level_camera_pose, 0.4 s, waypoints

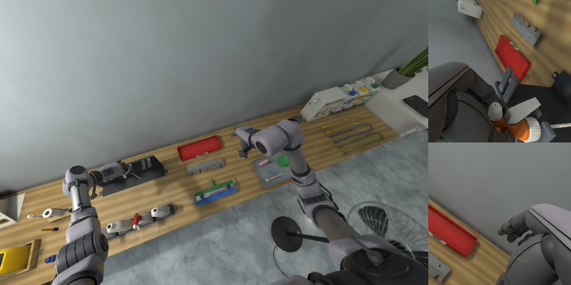R 114 565 299, 0 100 0, -35 0 94, 96, tips 15 -12 123, 26 105 124, 5 106 125, -16 106 122, -40 102 103. L -513 778 257, -19 83 52, -94 0 -35, 13, tips 15 -28 125, 21 -56 125, 5 -56 126, -11 -40 66, -27 -38 59. Base. Camera 1040, 0 88 48, 100 0 0
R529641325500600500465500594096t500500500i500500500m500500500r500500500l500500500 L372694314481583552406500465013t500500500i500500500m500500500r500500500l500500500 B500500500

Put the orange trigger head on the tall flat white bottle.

L376691302481583552406500465000t505458480i498523489m500516489r500500495l500500496
